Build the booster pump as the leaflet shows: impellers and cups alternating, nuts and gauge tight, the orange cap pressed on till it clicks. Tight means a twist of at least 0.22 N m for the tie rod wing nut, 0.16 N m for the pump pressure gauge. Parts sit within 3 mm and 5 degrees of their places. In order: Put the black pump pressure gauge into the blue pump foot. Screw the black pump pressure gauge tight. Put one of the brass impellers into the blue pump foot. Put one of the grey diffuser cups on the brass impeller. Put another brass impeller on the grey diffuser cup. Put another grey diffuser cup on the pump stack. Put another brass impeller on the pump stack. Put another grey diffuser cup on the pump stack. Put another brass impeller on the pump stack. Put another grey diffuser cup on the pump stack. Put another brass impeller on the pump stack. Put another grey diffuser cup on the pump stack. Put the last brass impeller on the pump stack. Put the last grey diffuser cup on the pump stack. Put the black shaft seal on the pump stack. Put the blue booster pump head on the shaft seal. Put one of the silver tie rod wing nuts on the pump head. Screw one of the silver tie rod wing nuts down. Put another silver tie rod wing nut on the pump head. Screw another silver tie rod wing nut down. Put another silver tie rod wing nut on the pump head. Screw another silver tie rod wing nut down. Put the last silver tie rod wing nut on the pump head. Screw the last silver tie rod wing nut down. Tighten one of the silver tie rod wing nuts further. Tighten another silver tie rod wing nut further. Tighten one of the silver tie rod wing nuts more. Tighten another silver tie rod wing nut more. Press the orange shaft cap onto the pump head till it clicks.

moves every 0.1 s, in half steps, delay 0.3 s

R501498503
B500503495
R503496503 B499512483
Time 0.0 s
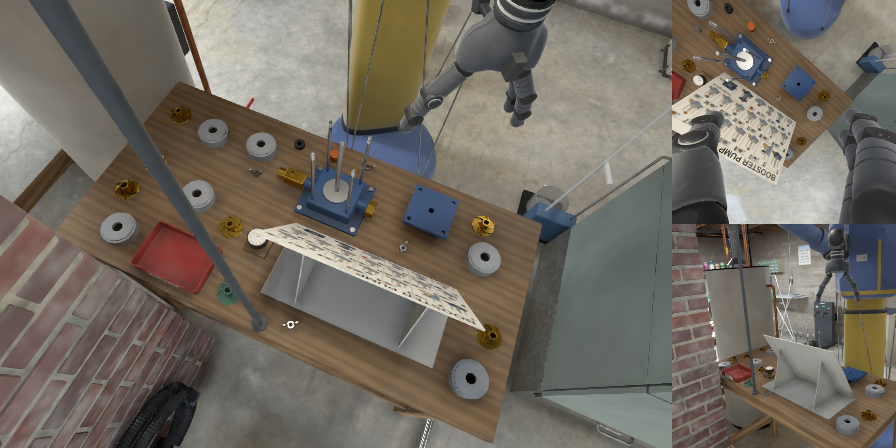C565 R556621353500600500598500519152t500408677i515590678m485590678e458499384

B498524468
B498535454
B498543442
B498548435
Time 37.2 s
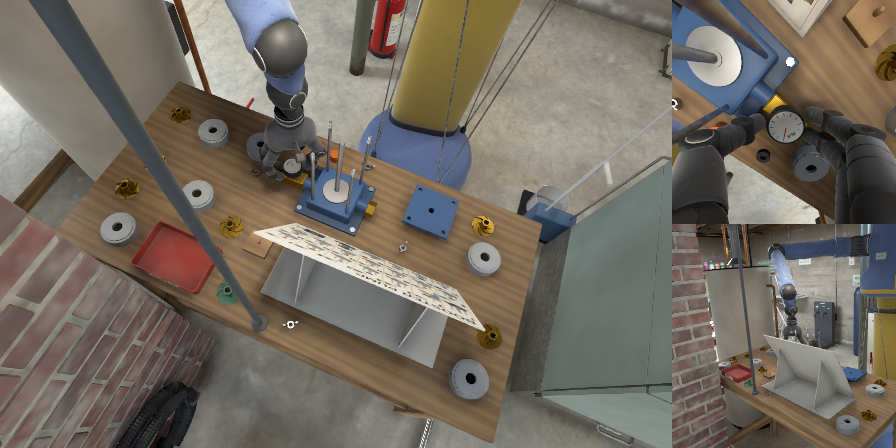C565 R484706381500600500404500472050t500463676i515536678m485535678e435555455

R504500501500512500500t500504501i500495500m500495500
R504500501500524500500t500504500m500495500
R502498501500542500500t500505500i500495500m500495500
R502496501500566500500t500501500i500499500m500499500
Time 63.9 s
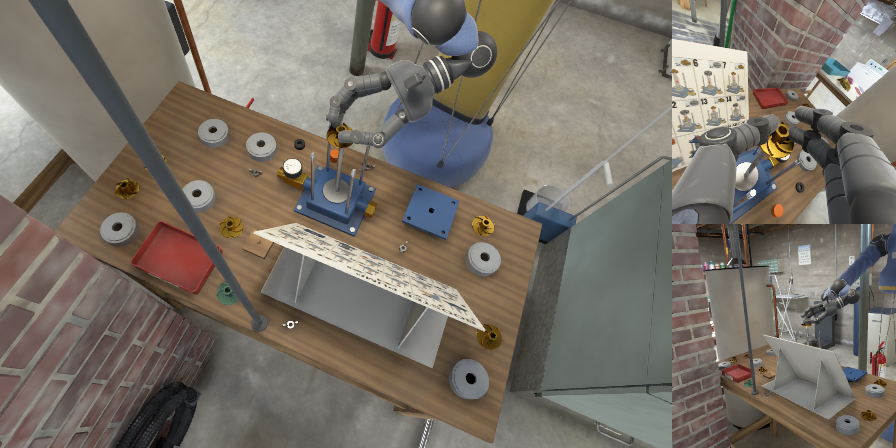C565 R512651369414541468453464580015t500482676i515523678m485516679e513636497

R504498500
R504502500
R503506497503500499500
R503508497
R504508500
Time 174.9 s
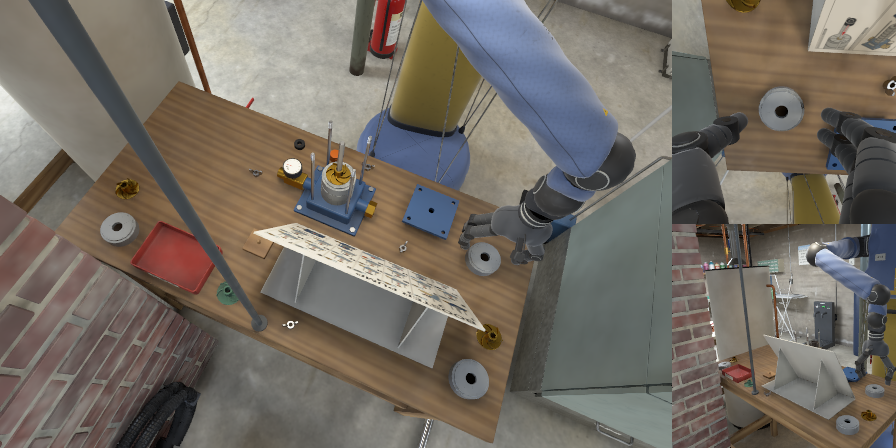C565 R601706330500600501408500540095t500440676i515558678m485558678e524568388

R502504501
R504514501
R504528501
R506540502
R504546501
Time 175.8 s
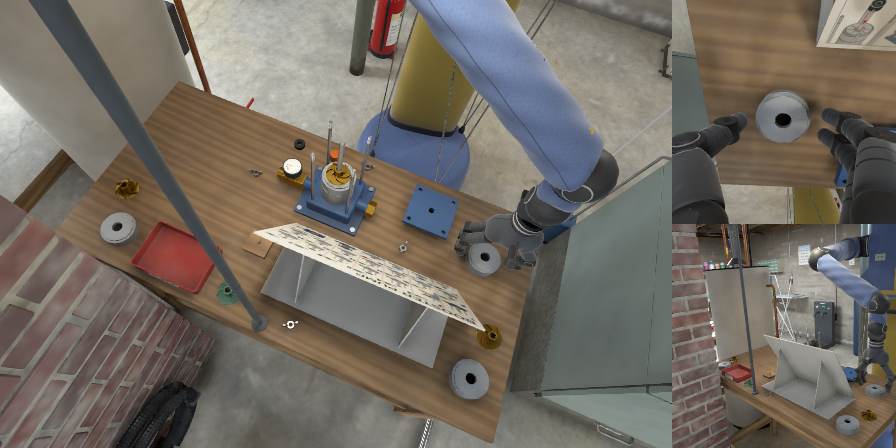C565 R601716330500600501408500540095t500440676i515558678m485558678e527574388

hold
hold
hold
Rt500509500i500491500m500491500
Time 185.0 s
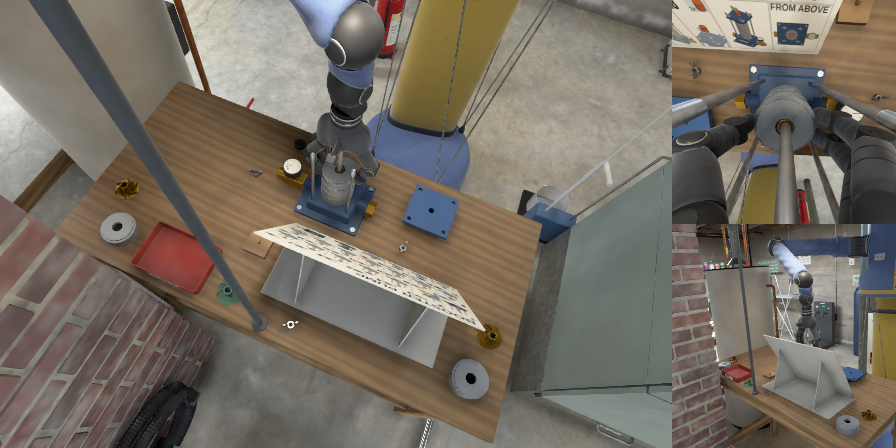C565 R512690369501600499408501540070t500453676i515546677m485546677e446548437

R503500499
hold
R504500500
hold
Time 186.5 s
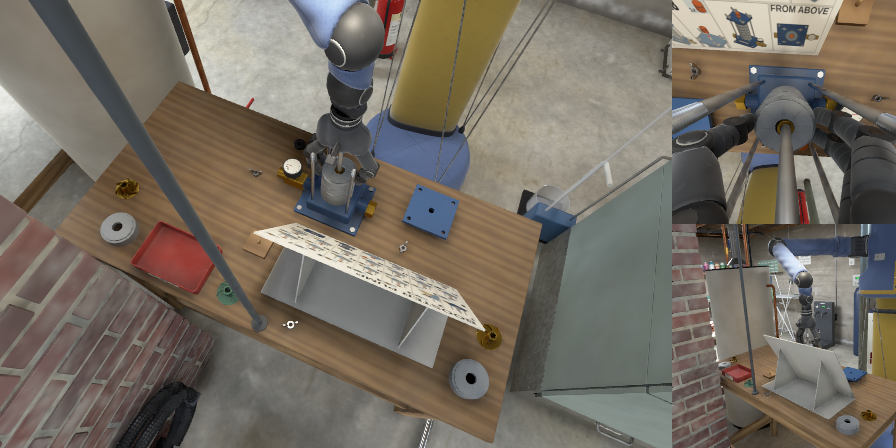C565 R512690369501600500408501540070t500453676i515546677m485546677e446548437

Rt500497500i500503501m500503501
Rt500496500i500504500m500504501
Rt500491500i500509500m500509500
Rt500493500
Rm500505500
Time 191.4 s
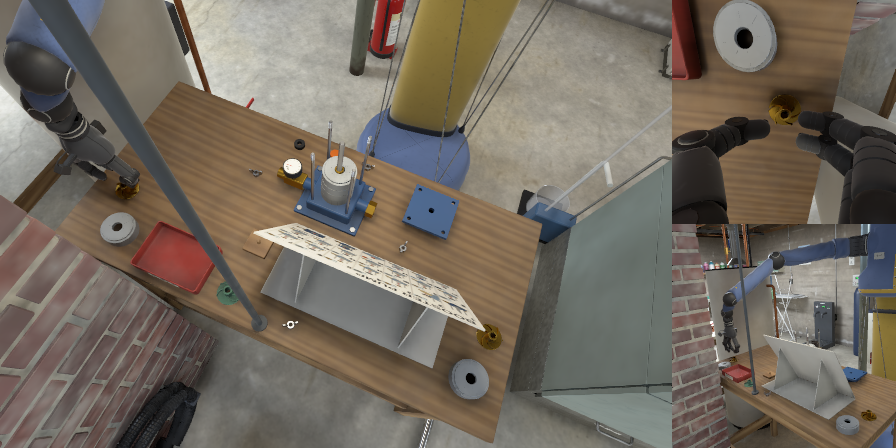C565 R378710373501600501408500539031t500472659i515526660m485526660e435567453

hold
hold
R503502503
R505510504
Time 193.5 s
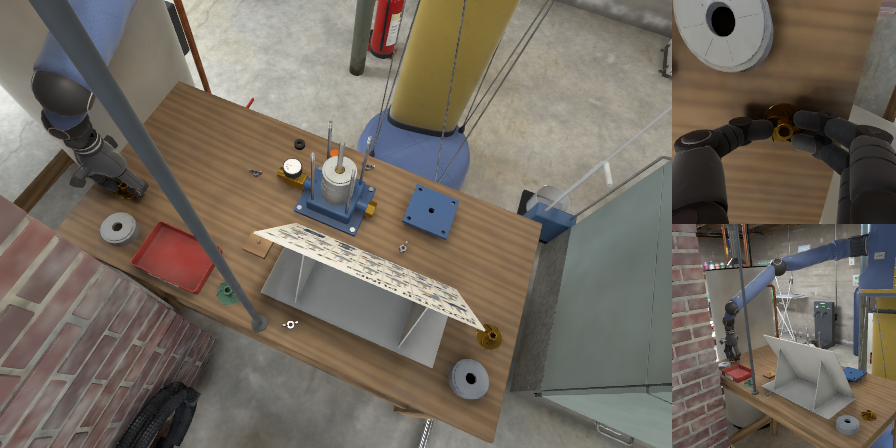C565 R378723373500600500408500539020t500477658i515519659m485519659e439578449

Rt500499500i500495500m500495500
Ri500495500m500495500
Ri500495500m500501500
Rt500501500i500501500m500501500
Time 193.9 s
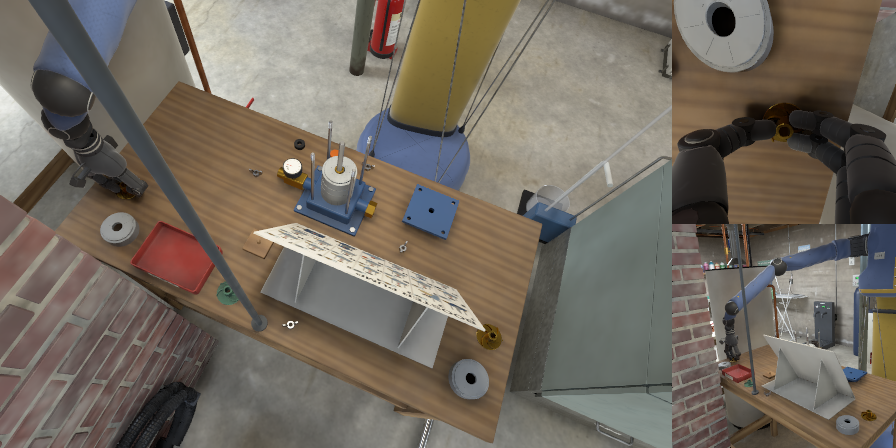C565 R378723373500600500408500539012t500480659i515515660m485515660e439578449

Rt500504499i500501500m500499500
Rt500506498i500499499m500497499
Rt500506498i500497499m500495498
hold
R502498505498502499500i500496499
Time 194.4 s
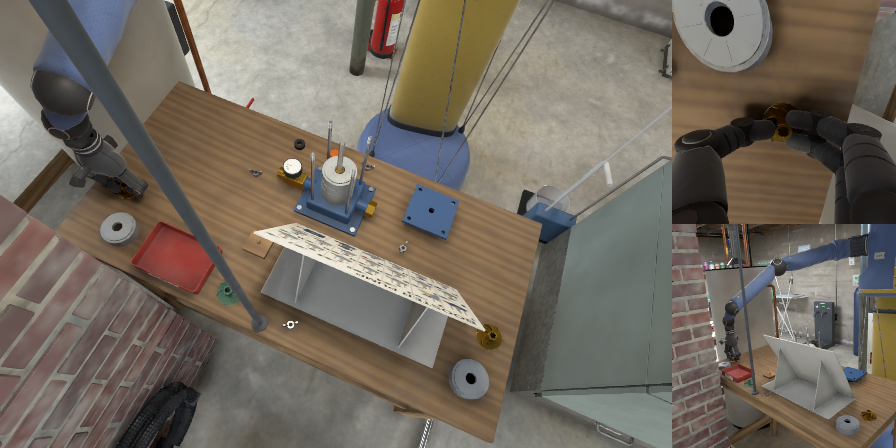C565 R378723373500600500408500539010t500480658i515512659m485513659e439578449

Rt500505498m500495499
R502494505500500500500
R503486503
R512470502
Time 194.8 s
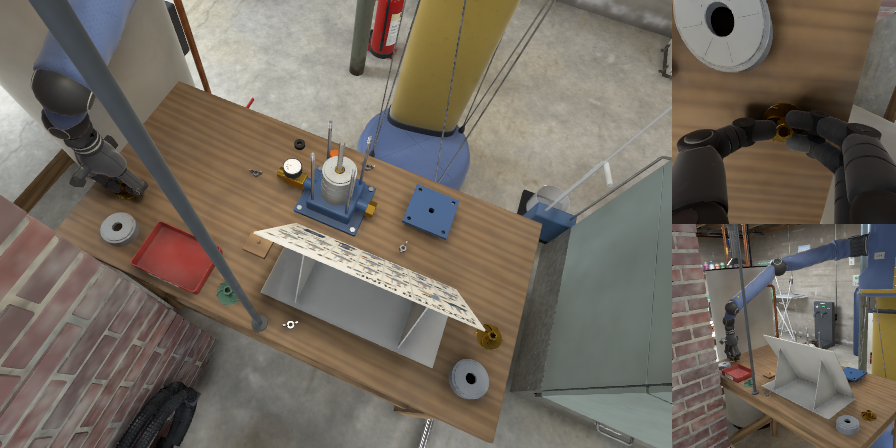C565 R378723373500600500408500540009t500480658i515511659m485512659e439578449

R523454500
R542440501
R561430502
R581426501500500500500
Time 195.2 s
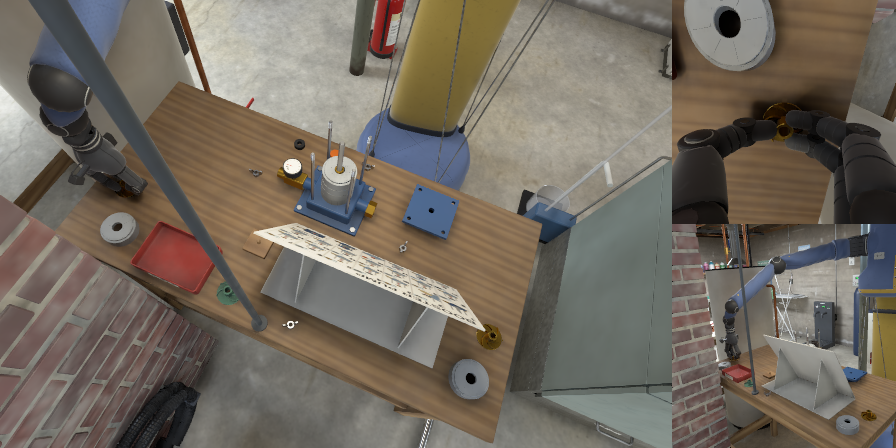C565 R379720373500600500408500539008t500481658i515511660m485512660e437575451

R599430499500500500500
R610434499
R612434497502500501500
R612434497
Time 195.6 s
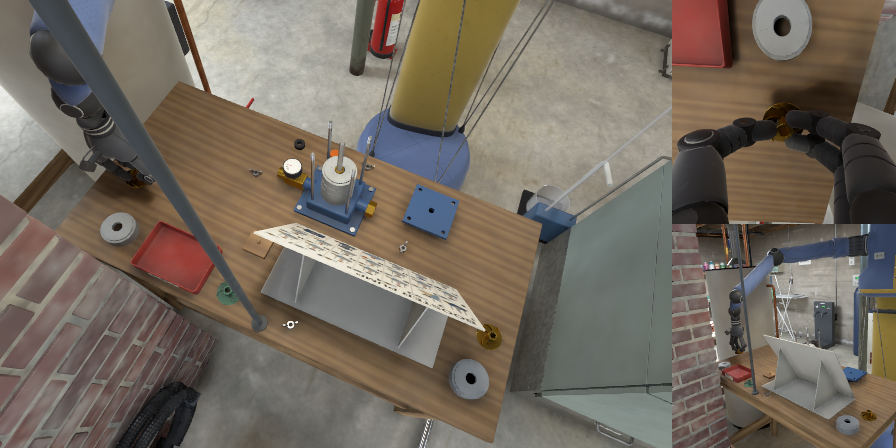C565 R394706373499600499408500540008t500481658i515511660m485512660e430561460

R612436497
R614436498501500498500
R613434500500500500500e505470493
R611434499
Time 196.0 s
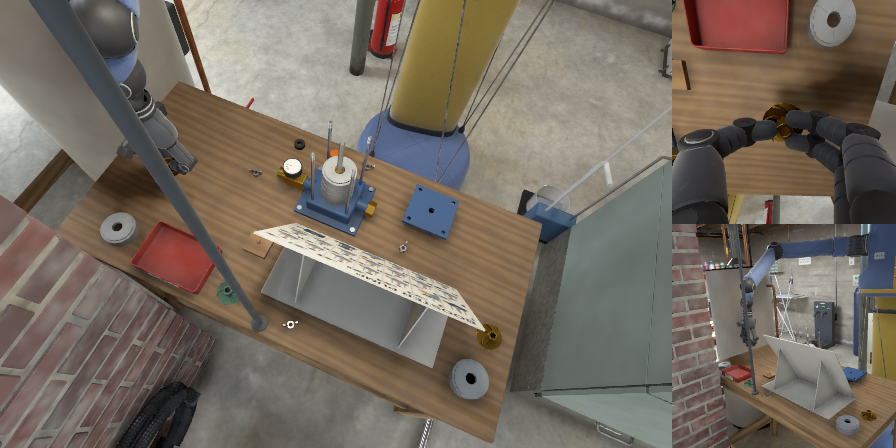C565 R418692372498600499408498540008t500481658i515511660m485512660e427551468

R612434497
R615434496503500499500
R615436496502500501500
R613436496e520470465
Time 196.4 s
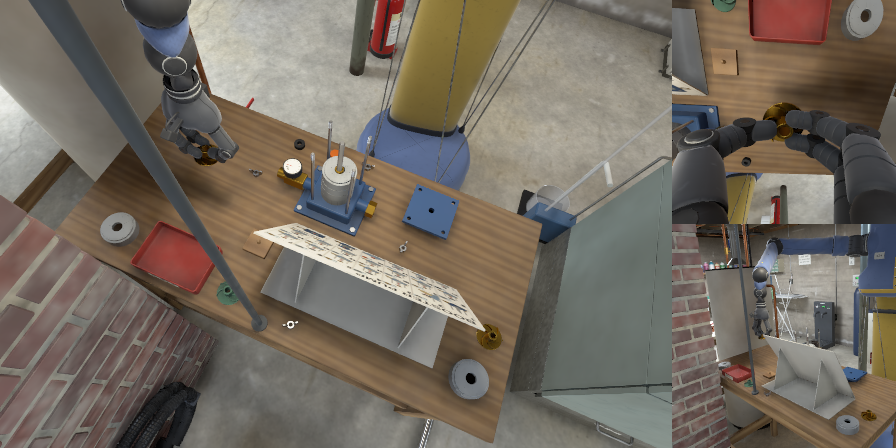C565 R442678371497600498408498540008t500481658i515511660m485512660e426543470

R614438498e523466462
R614444498
R618454498502500501500
R617470497
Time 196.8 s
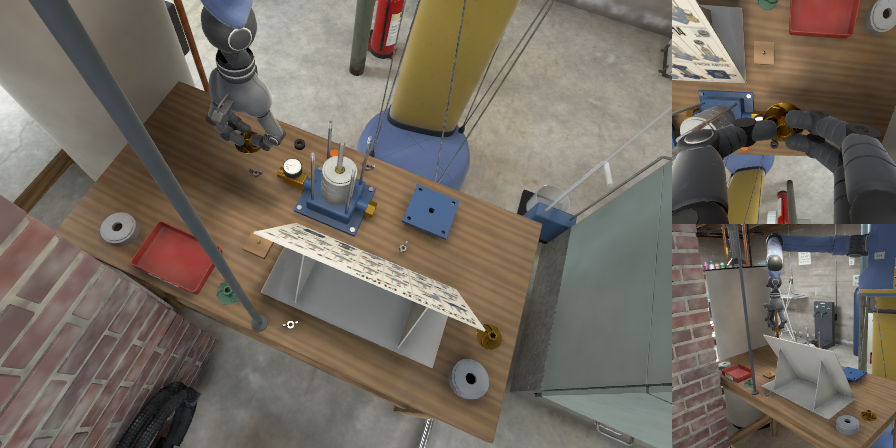C565 R466664370496600498408497540008t500481658i515511660m485512660e429537465

R619486496500498500500
R608498498e537496441
R592502499500500500500
R568504500
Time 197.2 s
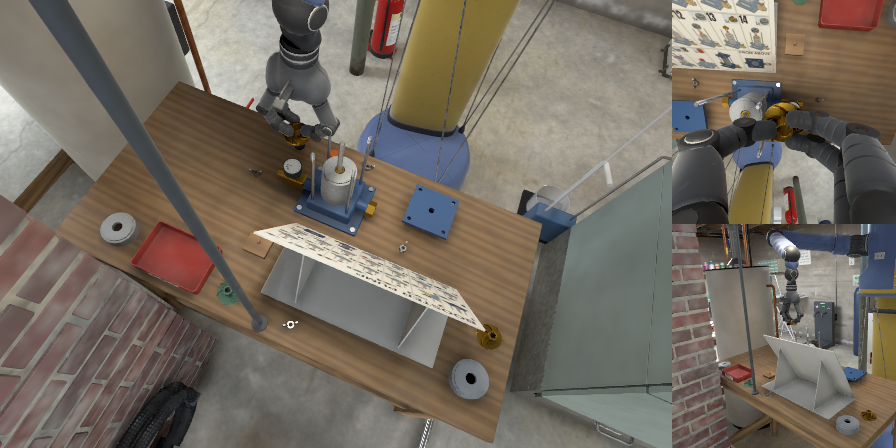C565 R492656370495600498408496540008t500481658i515511660m485512660e435532455

R545504500
R523500502
R510498502
Rt500505499m500495497
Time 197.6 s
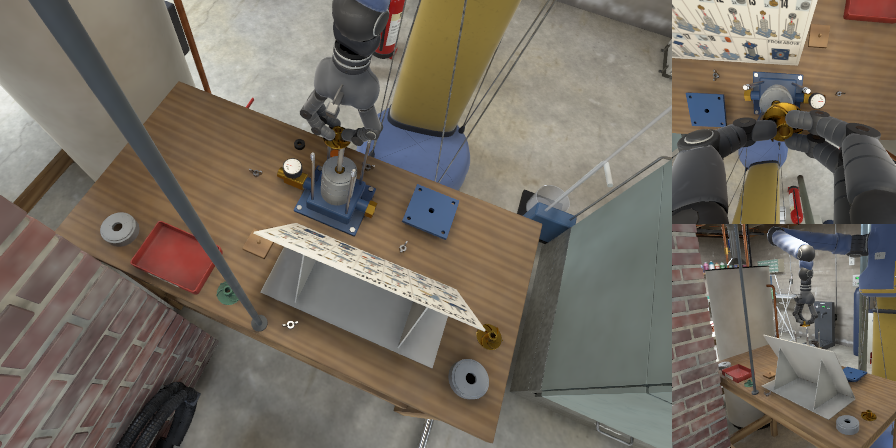C565 R509658369495600498408496540008t500481658i515511660m485512660e443531443

R504496501
hold
hold
hold
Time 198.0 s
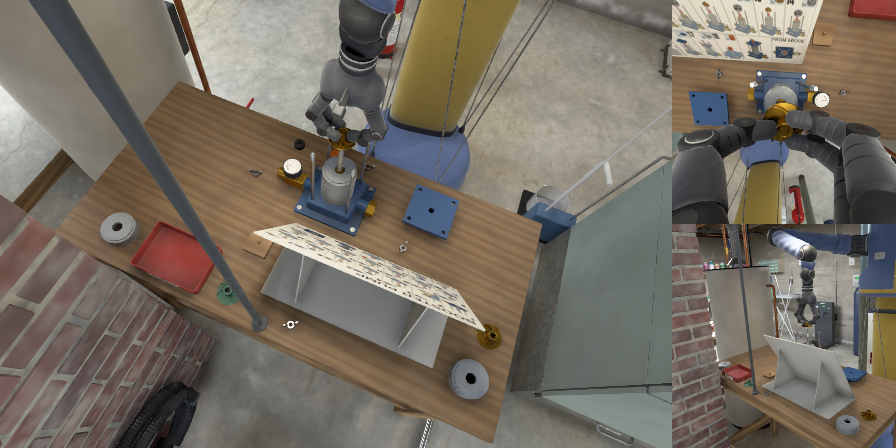C565 R511658369495600498408496540008t500481658i515511660m485512660e444532442

R504500501
R504506501
R502508501498500499500
R502506501
R504506501
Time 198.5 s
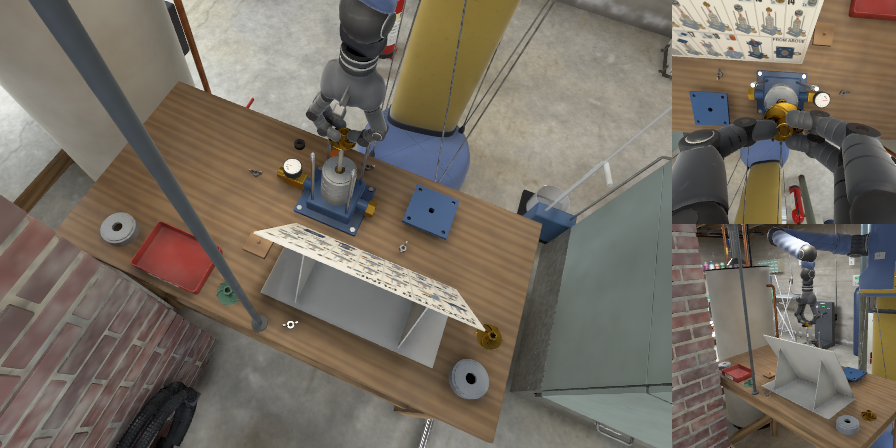C565 R511658369495600498408497539008t500481659i515511660m485512660e444532441

R504506501
R504508501
R501508503
R501508503
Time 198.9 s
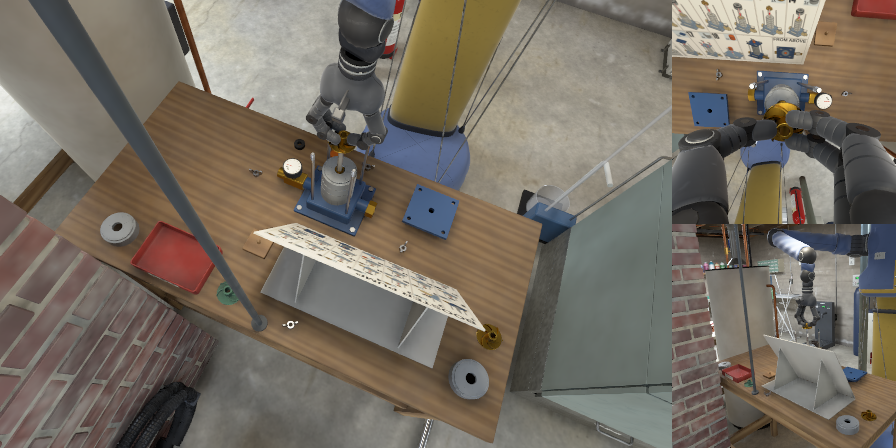C565 R511661369496600497408497540008t500481659i515511660m485512660e444533441

R504506501
R504506501
R504506501
hold
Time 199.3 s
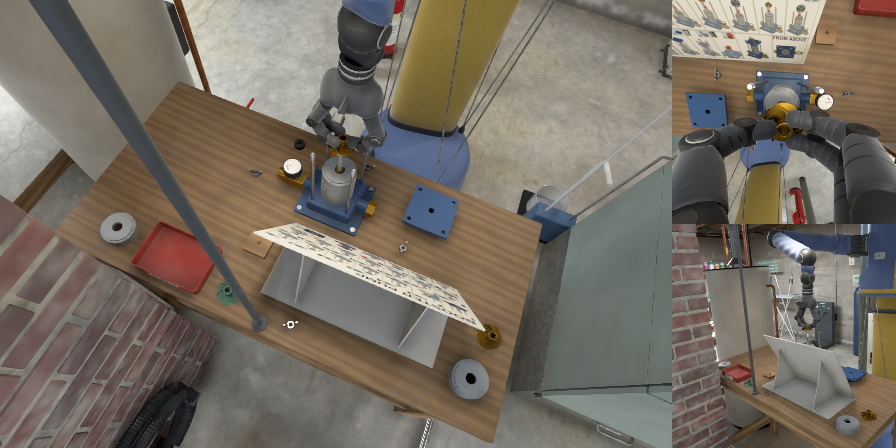C565 R511663369496600497408497540008t500481659i515511660m485512660e444535441

hold
R503496503
hold
hold
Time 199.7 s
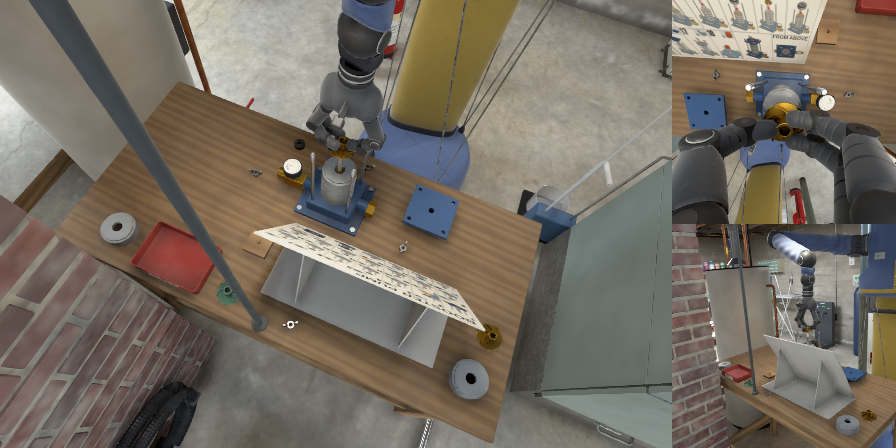C565 R511665369496600497408497540008t500481659i515511660m485512660e444536441

R504500501
R504508501
R503522503
R501536503
R501552503e500530494
R504560501e504534489
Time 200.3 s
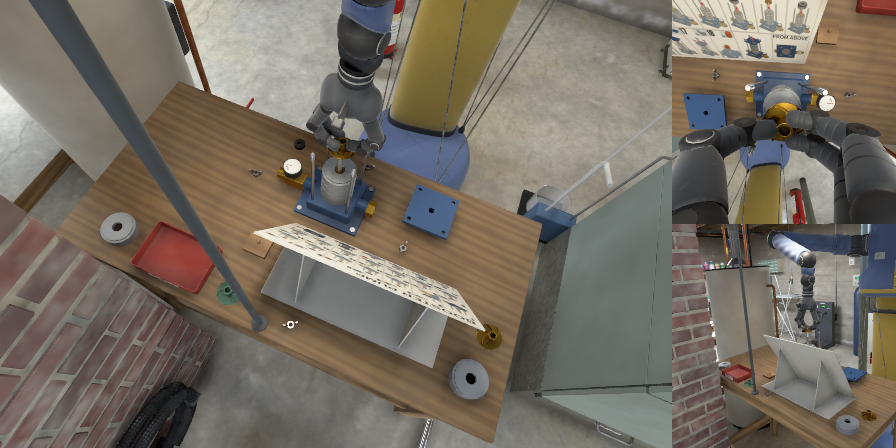C565 R511666369496600497408497540008t500481659i515511660m485512660e444536440

R504556501e504536491
R501548503e503530493
R501532503498500499500
R504516501
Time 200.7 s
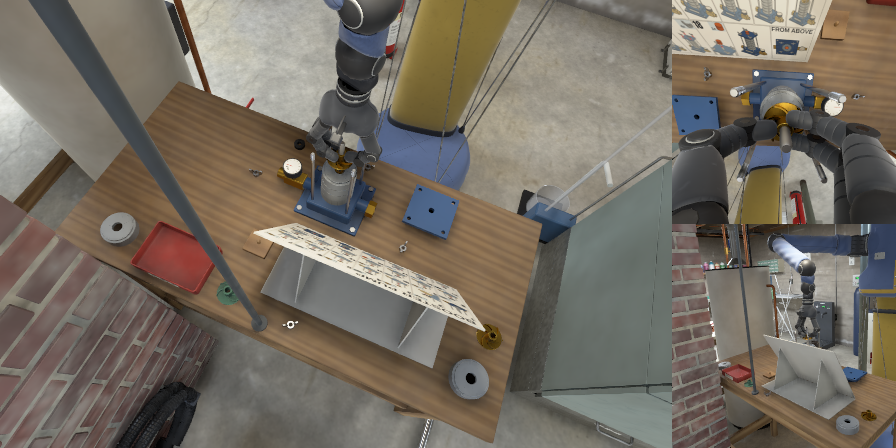C565 R511677369496600497408497539008t500481659i515511660m485512660e445542438

R504506501
hold
hold
R502498501t500502499i500498499m500497499
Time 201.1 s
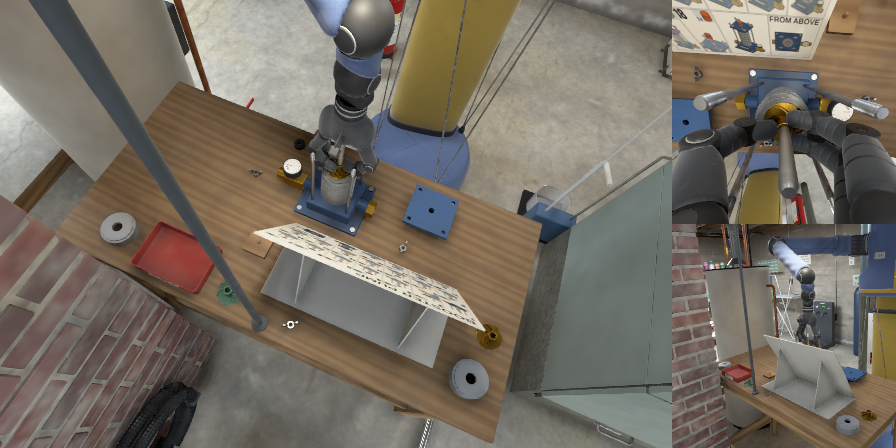C565 R511685369496600497408498540008t500481659i515512660m485512660e446547437

Rt500500501i500499500m500499500
R504496501t500498500i500502500m500502500
Rt500497500i500503500m500503500
R501494503t500496500i500504500m500504500
R501492503t500492500i500511500m500510500
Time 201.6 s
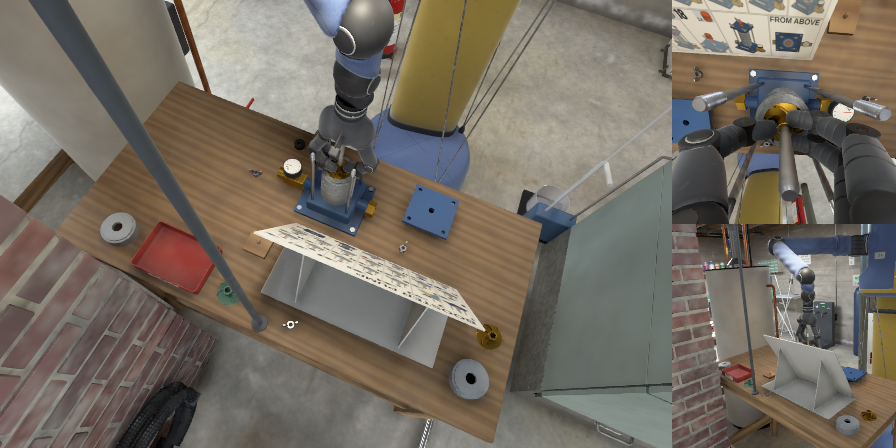C565 R511685369496600497408498539009t500480659i515512661m485513660e445547437

R504484501t500486501i500519500m500518500
R504472501t500484506i500524508m500523508
R502446501t500479517i500525518m500525518
R501418503t500476515i500521514m500521514
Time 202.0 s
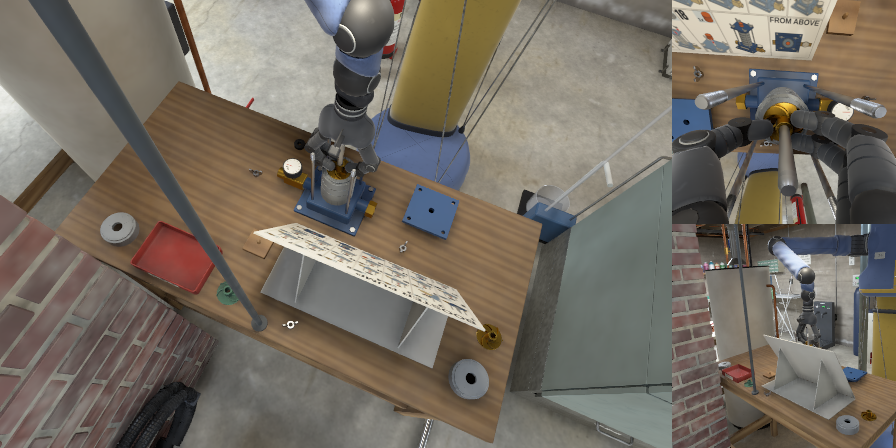C565 R511684369496600497408498539024t500474659i515520661m485520660e445546437

R503396503t500482509i500513506m500513506
R504384501t500492502i500511502m500511502e495438519
R504390501t500498500e497438518
R504404501t500499499e501446515
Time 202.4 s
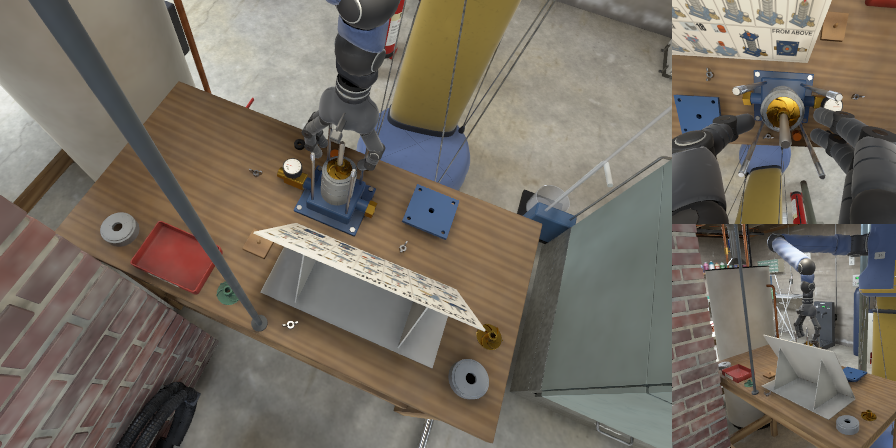C565 R511671369496600496408498539081t500446675i515550677m485550676e444541440

R504430501e505450508
R502458501t500499500e509454504
R502480501e509472499
R504492501
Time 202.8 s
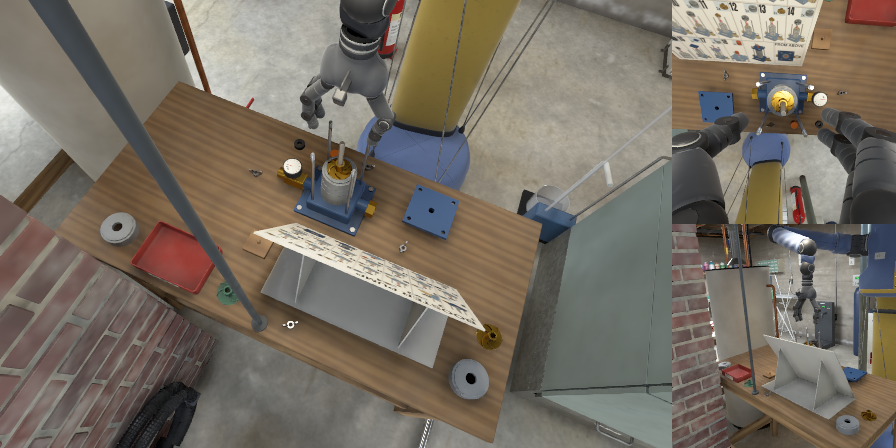C565 R511649369496600496408498539095t500441676i515558678m485558678e443527444

hold
hold
B501502498
B504510493
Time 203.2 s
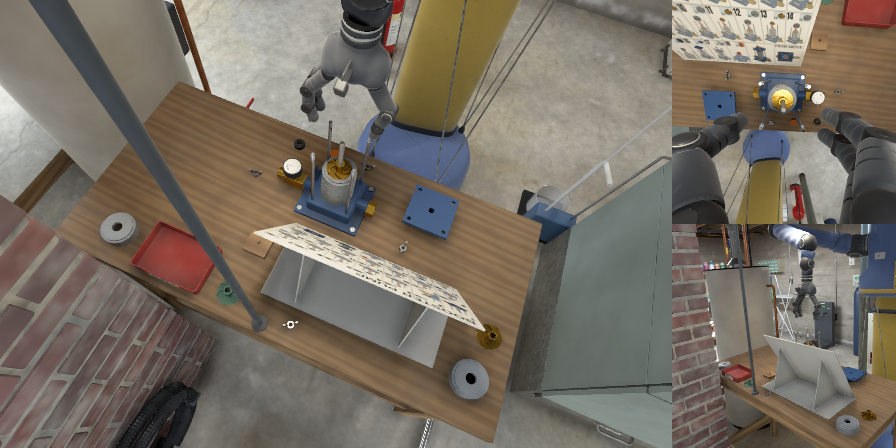C565 R511645369496600497408498540096t500440676i515559678m485559678e444520445

B509520486
B513530479
B517539473
B521547467
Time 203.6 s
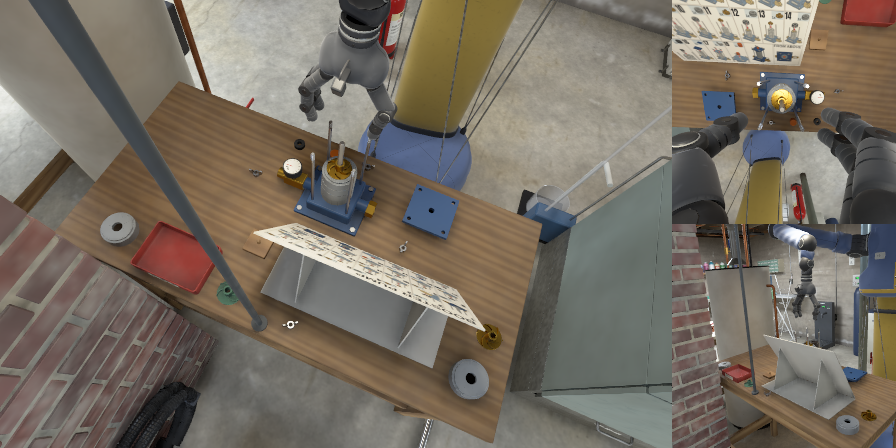C565 R511646369496600497409498541096t500440676i515559678m485559678e446520445

B524552463
B526556460
R499498502 B527558459
B527559459
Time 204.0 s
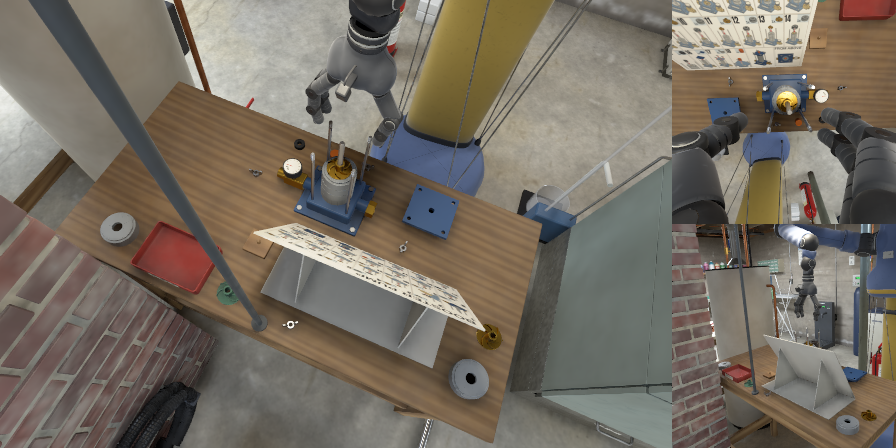C565 R514645366496600497413498549096t500440676i515559678m485559678e454520447

B526557460
B524552463
B522547467
B518539473
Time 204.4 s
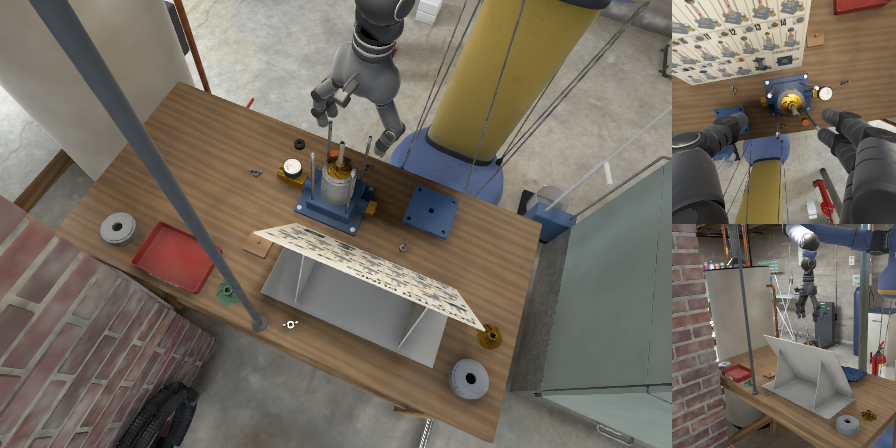C565 R515646362495600498420498559096t500440676i515559678m485559678e466520451

B514531478
B509521485
B504511493
hold
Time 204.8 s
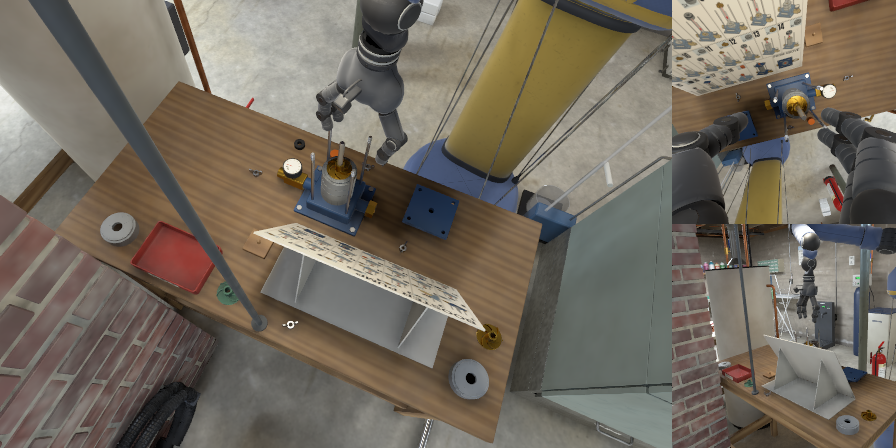C565 R517646359495600498426498567096t500440676i515559678m485559678e476521453

hold
hold
hold
R506490496
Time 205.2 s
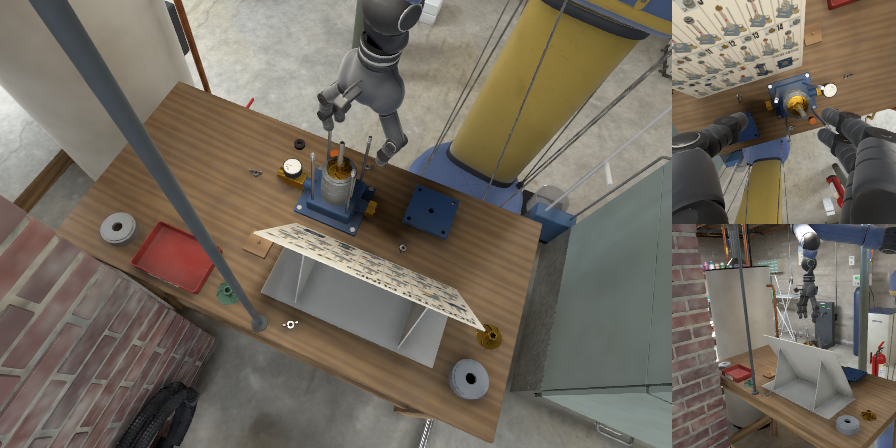C565 R517645359495600498427498568096t500440676i515559678m485559678e479521453

R508482497
R513474488500504500500
R523472474500510500500
R535472451500514500500
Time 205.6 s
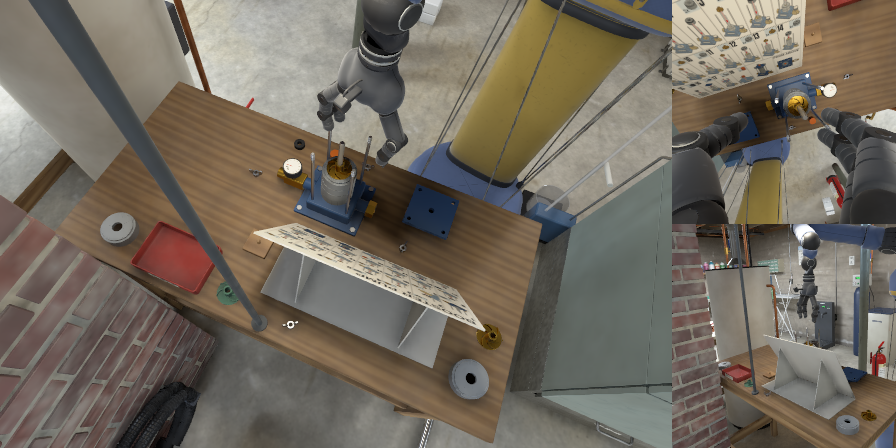C565 R517644358495600498427498568096t500440676i515559678m485559678e480520452

R547474432498518499500
R559484418499524497500e534496417
R568492406501528498500
R570496400501528498500
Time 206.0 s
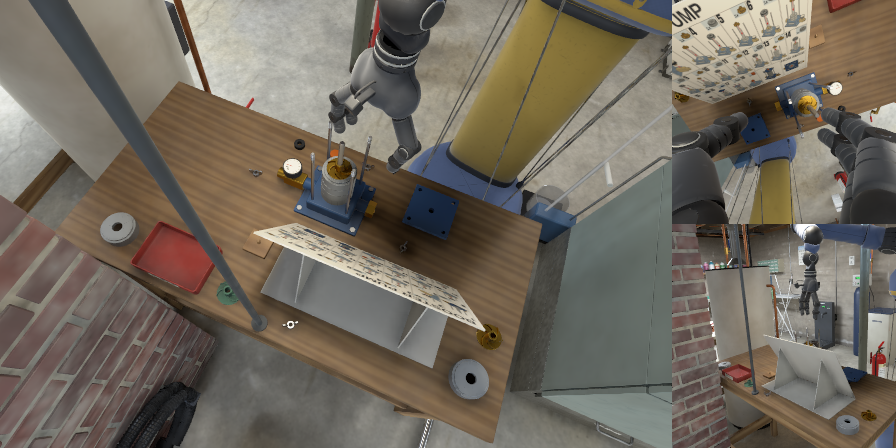C565 R522639351495600498433498574096t500440676i515559678m485559678e482518446

R572498401498528499500
R571496403496528499500e561490406
R570498407498528499500e572478405
R569494402498528499500e571498407
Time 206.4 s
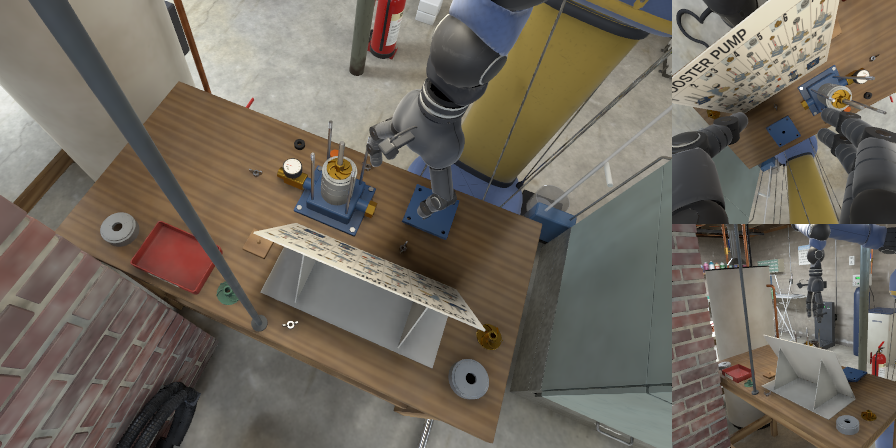C565 R536638329497600500450498586096t500440676i515559678m485559678e492517425

R570496400498528499500e567520412
R570498400498528499500e571524414
R570498400498528499500
R570498400498528499500
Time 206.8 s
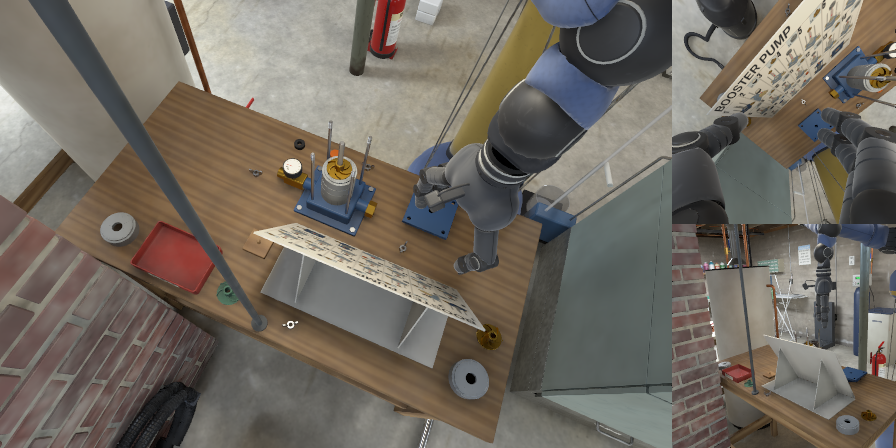C565 R551638308498600500470499595096t500440676i515559678m485559678e507515403

R572498401498528499500
R570500405498528499500e601510425
R566508410498526499500e606510429
R555524422498522499500e589536440
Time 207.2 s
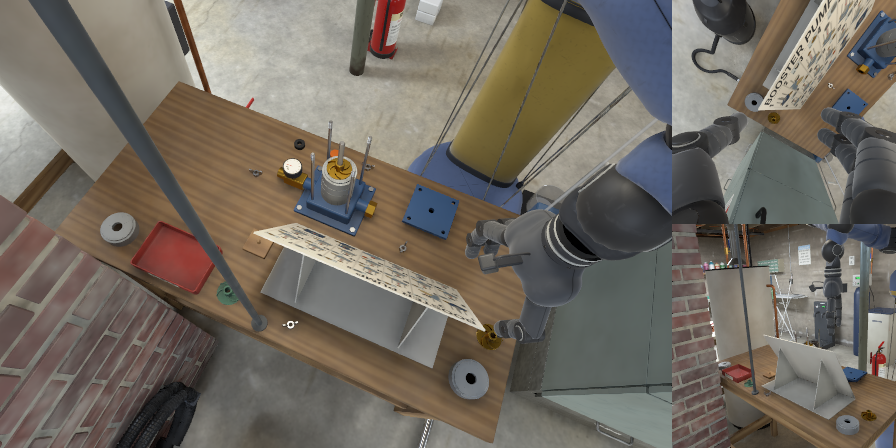C565 R566638285499600501491499600096t500440676i515559678m485559678e525520384

R544546440497518501500e570556451
R527572461497512501500e551566461
R514594480497506501500
R505608491
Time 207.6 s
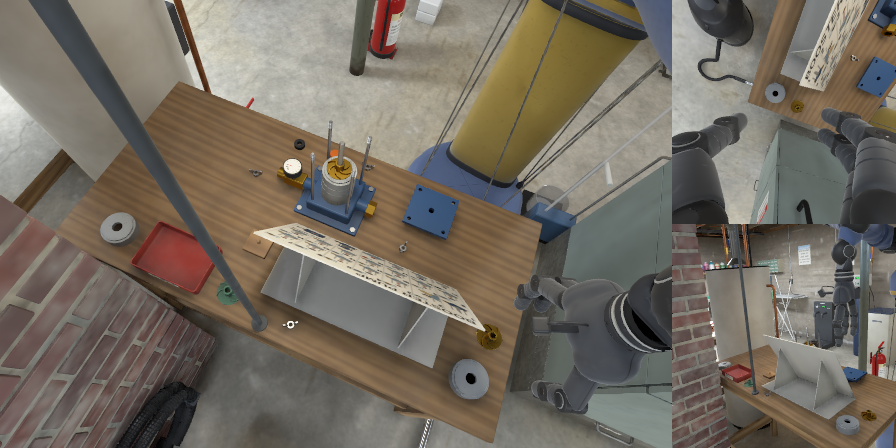C565 R580642266500600502510498599096t500440676i515559678m485559678e547525369

R502618501
R499622504
R499624504
R501620503
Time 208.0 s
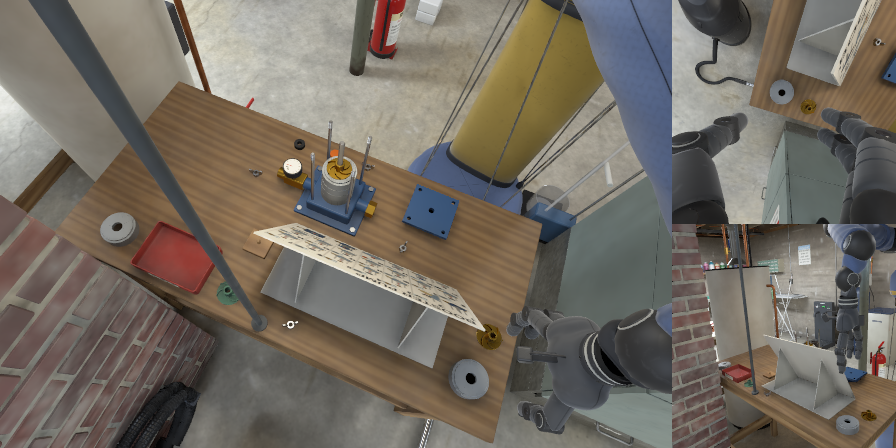C565 R583664261500600501515499599096t500440676i515559678m485559678e555539362

R501614503
R499598504
R499578504
R500550504
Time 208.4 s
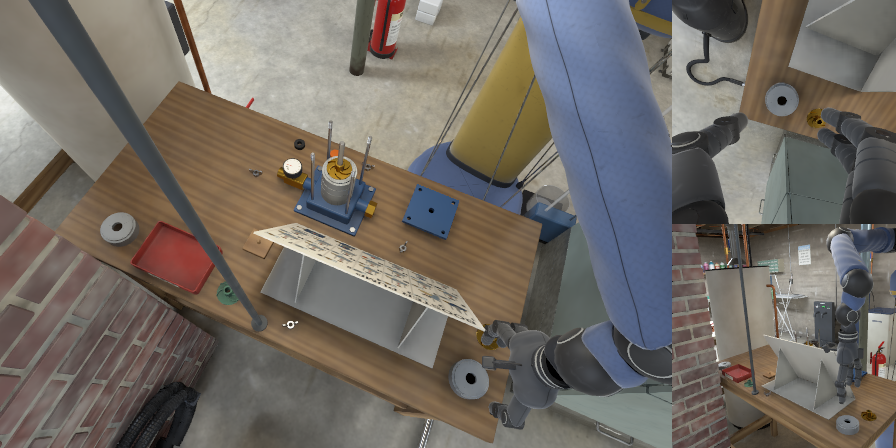C565 R583694261500600501514499599096t500440676i515559678m485559678e560562359

R500530504
R499512502
R501504503
hold
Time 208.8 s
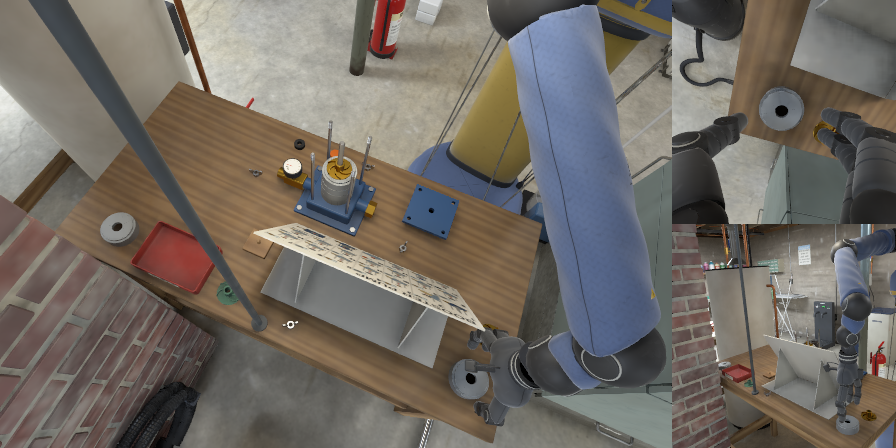C565 R583706261500600501514499599096t500440676i515559678m485559678e563570359

hold
R501504503
R502512501
R504526501
R503538499
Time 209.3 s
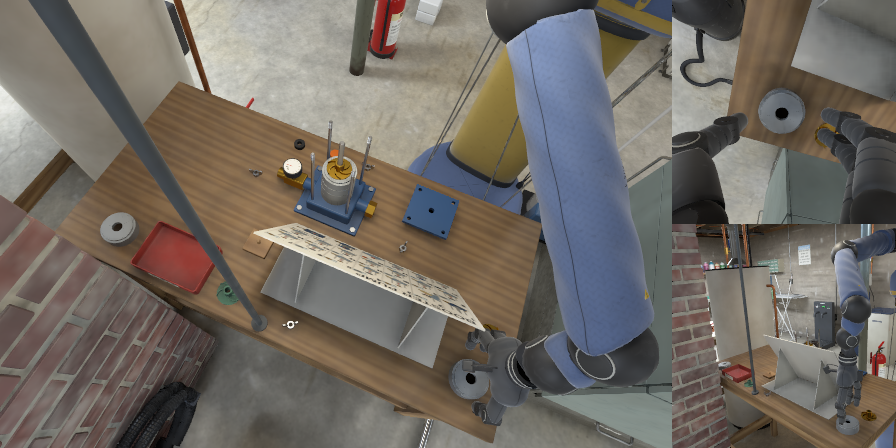C565 R582707262500600500514500599096t500440676i515559678m485559678e563572359

R504544500
R504542500
R502530501
R504518501
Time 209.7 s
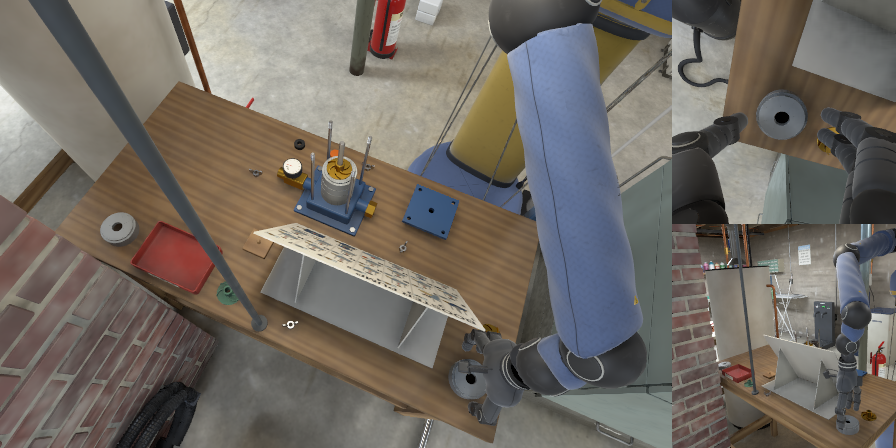C565 R582713261500600500514500599096t500440676i515559678m485559678e567577359

hold
hold
R501500503
hold
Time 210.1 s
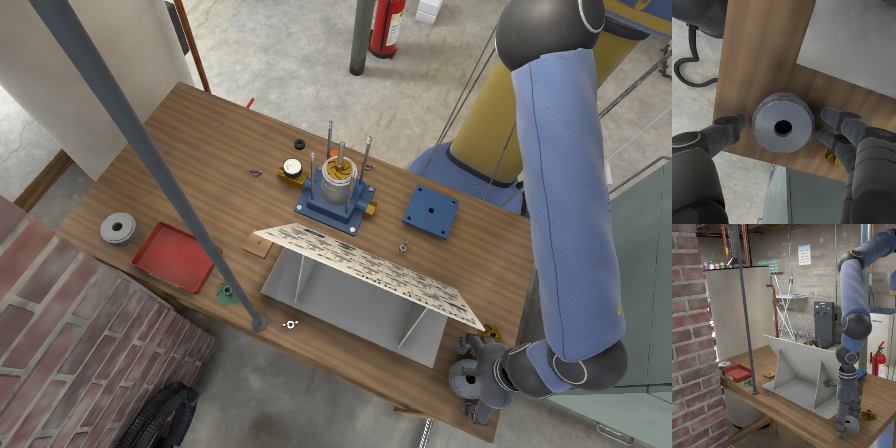C565 R583721261500600500514500599096t500440676i515559678m485559678e572583358

Rt500504500i500495500m500495500
Rt500512500i500488500m500488500
Ri500488500m500487499
Rt500510496i500488496m500489496
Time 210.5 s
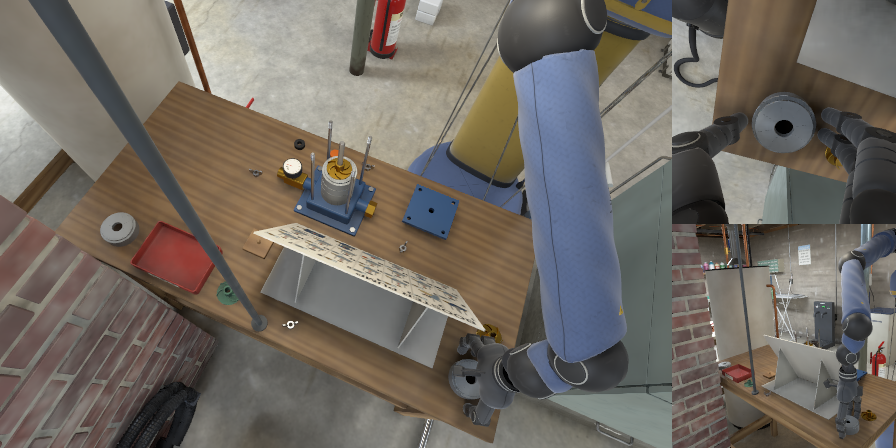C565 R583721261500600500514500599096t500440676i515559678m485559678e572583358

Rt500506500i500495500m500496500
Rt500516499i500489500m500488500
Rt500523498i500485500m500483500
Rt500519497i500486499m500485499
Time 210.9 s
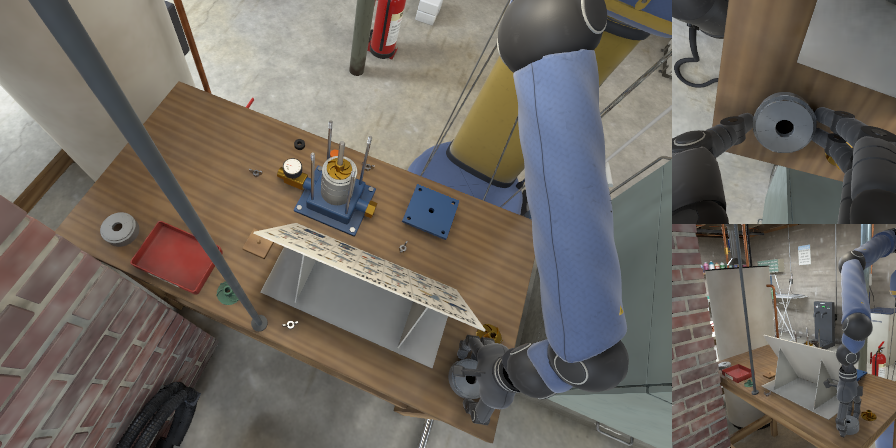C565 R583721261500600500514500599073t500451676i515548677m485547676e572583358

R502498505t500520496i500484498m500483497
R503492503t500519496
R501480503m500484497
R501458503i500485498
